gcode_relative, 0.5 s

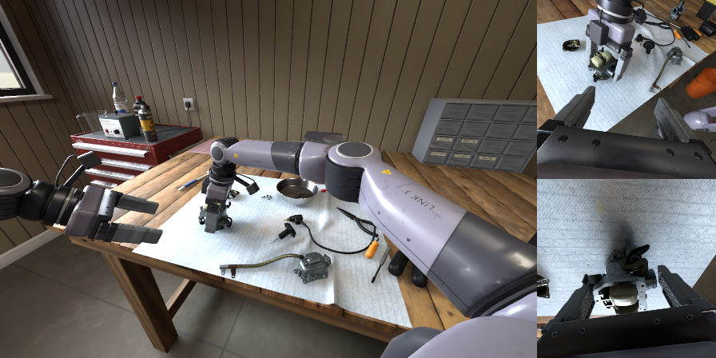R 615 -122 38, 12 22 -97, -86 50 0, 94. L 544 21 130, 3 -82 -57, -100 -3 0, 94. Camera 139 -43 403, 78 -41 -47, -47 -88 0

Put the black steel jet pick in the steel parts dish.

T1 G91 G1 X-9.7 Y-18.0 Z77.9
